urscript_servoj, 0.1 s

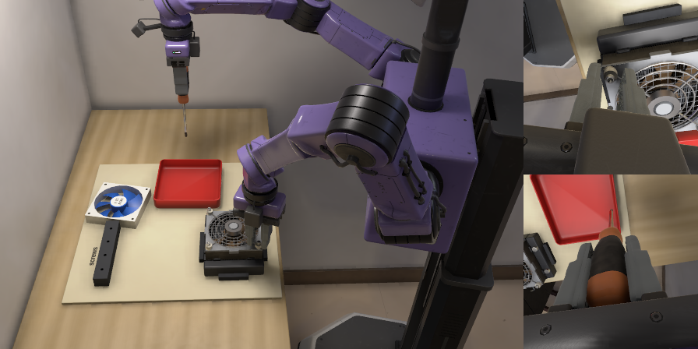R joints 115 16 82 59 -23 -128 -105, 586 -95 265, -1 1 -100, 24 -97 -1, 30. L joints 165 26 21 139 -31 -52 147, 342 186 92, 0 0 -100, 99 -12 0, 20. Torso joints 711. Camera 187 992 948, 14 -76 -64, -98 -20 2
servoj([2.0078, 0.2837, 1.4352, 1.0264, -0.3996, -2.2271, -1.8354]) # right
rq_move(174) # right
servoj([2.8760, 0.4491, 0.3587, 2.4186, -0.5331, -0.9010, 2.5645]) # left
rq_move(200) # left
set_torso([0.711])

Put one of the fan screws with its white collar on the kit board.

servoj([2.0078, 0.2822, 1.4351, 1.0251, -0.3994, -2.2274, -1.8350]) # right
rq_move(200) # right
servoj([2.8515, 0.5031, 0.3814, 2.4200, -0.5869, -0.9424, 2.4366]) # left
rq_move(183) # left
